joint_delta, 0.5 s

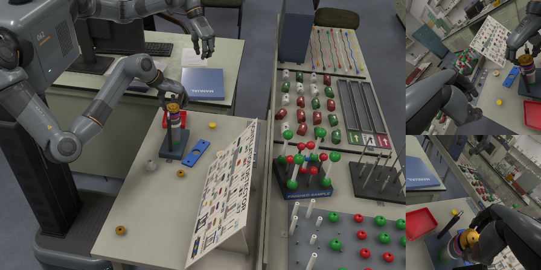R joints 31 18 -54 115 12 -85 42, 483 75 203, 1 0 -100, 88 48 1, 43, tips 16 15 124, 26 74 125, 6 74 125, -14 43 56. L joints 17 61 -3 118 76 -78 -6, 546 292 309, 0 0 -100, -76 65 0, 24, tips 17 -26 123, 25 -67 124, 6 -67 125, -13 -40 67. Torso joints 754. Base. Camera 769 -923 958, -13 74 -66, 98 18 2

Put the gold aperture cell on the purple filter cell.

R493502493491492516501485t502513499i500494499m500493498r500500500 Lt500500500i500499500m500500500r500500500 B500500500
